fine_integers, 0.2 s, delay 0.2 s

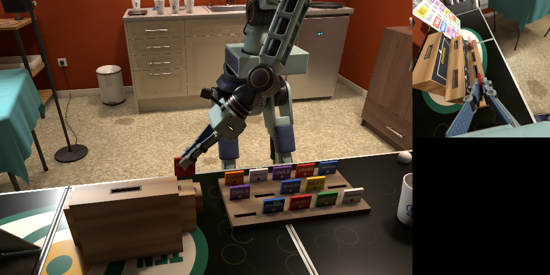R 475 -352 149, -2 -70 -72, -100 3 1, 8. Base. Camera 1135 -416 596, -85 15 -50, 18 98 -2
47539,-35235,14890,17394,-17881,7013,768,0,0,0

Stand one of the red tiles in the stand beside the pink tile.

47822,-44887,14835,17402,-17889,7056,0,1,-5,0
